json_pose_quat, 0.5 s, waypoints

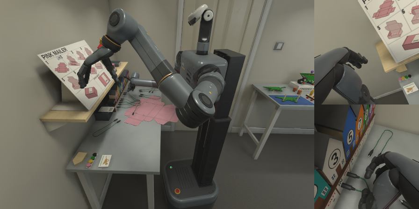R 500 -630 62, 46 7 -89, -23 -95 -19, 11, tips 17 27 107, 26 65 109, 6 44 75, -13 40 67. L 557 240 523, 0 0 -100, -100 0 0, 96, tips 17 13 122, 29 -106 123, 6 -107 125, -18 -107 121. Base. Camera 428 817 743, -13 -85 -51, -99 15 0
{"right": {"position": [0.500, -0.630, 0.062], "rotation": [0.068, -0.961, 0.138, -0.229], "gripper": 0.011, "thumb": [0.017, 0.027, 0.107], "index": [0.026, 0.065, 0.109], "middle": [0.006, 0.044, 0.075], "ring": [-0.013, 0.040, 0.067]}, "left": {"position": [0.557, 0.240, 0.523], "rotation": [0.000, 0.707, -0.707, -0.001], "gripper": 0.096, "thumb": [0.017, 0.013, 0.122], "index": [0.029, -0.106, 0.123], "middle": [0.006, -0.107, 0.125], "ring": [-0.018, -0.107, 0.121]}, "base": [0.000, 0.000, 0.000]}

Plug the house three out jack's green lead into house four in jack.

{"right": {"position": [0.483, -0.521, 0.058], "rotation": [0.114, -0.959, -0.151, -0.211], "index": [0.025, 0.065, 0.109], "middle": [0.006, 0.044, 0.074]}, "left": {"position": [0.556, 0.241, 0.523]}}
